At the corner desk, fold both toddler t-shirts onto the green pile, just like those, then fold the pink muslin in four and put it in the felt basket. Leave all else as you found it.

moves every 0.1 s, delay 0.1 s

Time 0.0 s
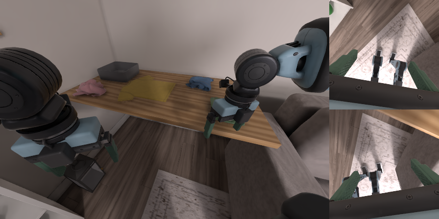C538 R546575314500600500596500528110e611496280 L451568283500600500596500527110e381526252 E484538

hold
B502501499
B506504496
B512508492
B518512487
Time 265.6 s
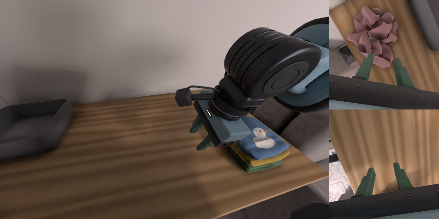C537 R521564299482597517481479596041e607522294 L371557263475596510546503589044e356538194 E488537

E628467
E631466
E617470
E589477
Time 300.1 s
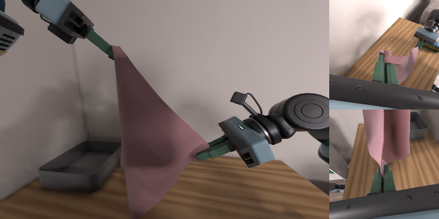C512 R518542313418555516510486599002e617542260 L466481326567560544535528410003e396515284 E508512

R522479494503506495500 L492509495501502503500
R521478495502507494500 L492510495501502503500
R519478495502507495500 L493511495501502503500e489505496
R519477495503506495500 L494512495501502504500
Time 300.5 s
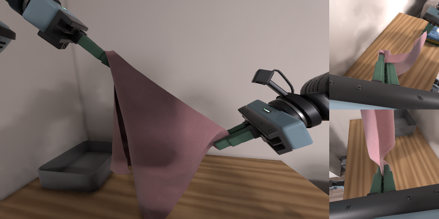C512 R527532311424560526518481597002e621536253 L463485324565562544531531410003e392518284 E508512

R518477495503506495500 L495512494501502504500
R517477496503506495500 L496513494501502503500
R515477496503507495500e501482489 L496513495501502503500
R514477496503507495500 L497512495501502503500
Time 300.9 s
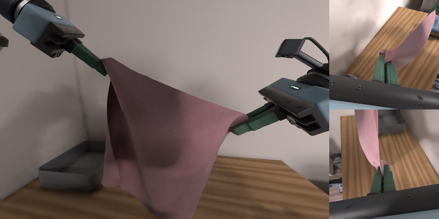C512 R535522309432564535525475594002e622530249 L460491322563565543527534410003e388520283 E508512

R513477496503506495500e497488497 L498512494501501503500
R512479497503506495500e496493501 L500512495501501503500
R510480497503507495500e495493503 L500512496501502503500
R509480497503507495500e494494505 L500512495501502503500
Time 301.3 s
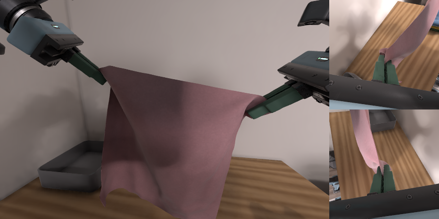C512 R541512307442567546533468589002e621523247 L460497319560567543523537410003e385524282 E508512

R507482498502506495500e493494506 L501510495501502503500
R507484498502506495500e492493506 L502510496501502503500
R506485498503507495500e493492504 L502509496501502503500
R504487498503506495500e493491503 L501508496501501503500
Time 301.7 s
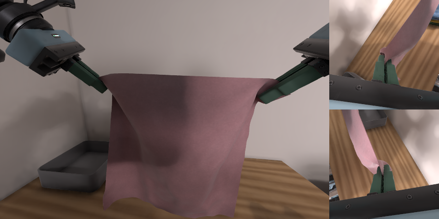C512 R544505307450569552538463585002e619521249 L460501318559569543520539410003e384525282 E508512

R502492499502504497500e496494501 L500504498501501502500
R501498500
hold
hold
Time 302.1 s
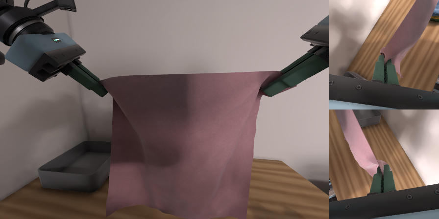C512 R545502306456570556541460582002e617519250 L461503317558569543518541410003e384526282 E508512

hold
hold
hold
hold
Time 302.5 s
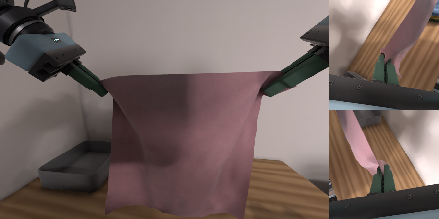C512 R545503306455570556541460582002e617519249 L461503317558569543518541410003e384526282 E508512

hold
B497500500
B487500500
B472501501
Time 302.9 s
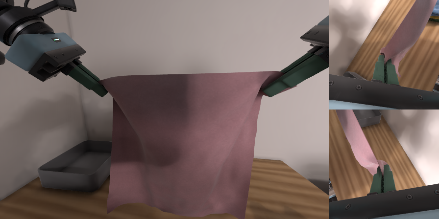C512 R545503306455570556541460582002e617519249 L461503317558570543518540410003e384526282 E508512

B457502501
B447502501
B442502501
B443502501
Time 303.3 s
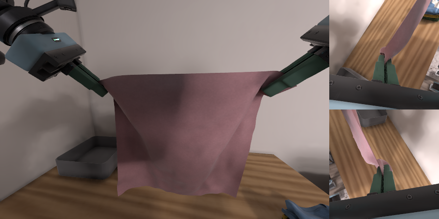C512 R545502306455570556541460582002e617519250 L461502317558569543518541410003e384526282 E508512

B450502501
B461502500
B474501500
hold
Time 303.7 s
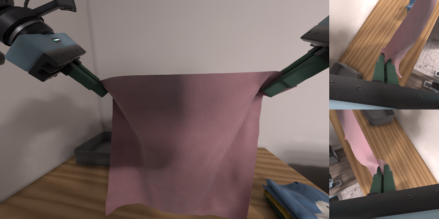C512 R545502306455569557541459582002e617519252 L461502317558569543518541411003e384526284 E508512

L501502503
hold
R500500501
hold
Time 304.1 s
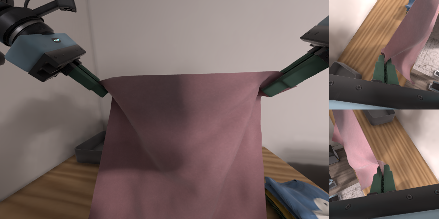C512 R545503306455570556541460582002e617519249 L461503317558570543518540410003e383526281 E508512

hold
hold
hold
hold
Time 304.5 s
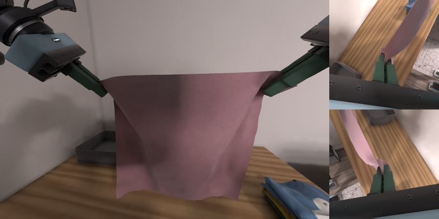C512 R545502306455570556541460582002e617519249 L461503317558569543518541410003e384526282 E508512

hold
hold
hold
R502505500500500496500 L501503500501500504500
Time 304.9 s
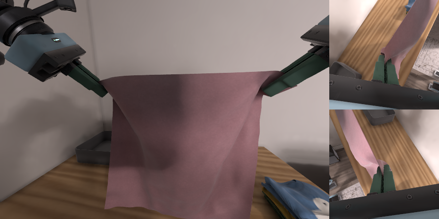C512 R545502306455570556541460582002e617519249 L461503317558569543518541410003e384526282 E508512

R505510499500500491500 L501507500503500508500
R506512499501500490500 L502509501503501510500
R505512500501500490500 L502510501503501510500
R505512501500500489500 L501510501503500510500
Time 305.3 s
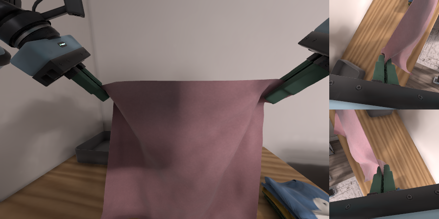C512 R547507306464574557536455582002e617519249 L461506317550574545512545412003e385525282 E508512

R504513501500500489500 L501511502503500510500
R503513501500500490500 L501512503503501510500
R503513501500500490500 L501513503503501510500
R503514504500500492500 L501513505502500508500
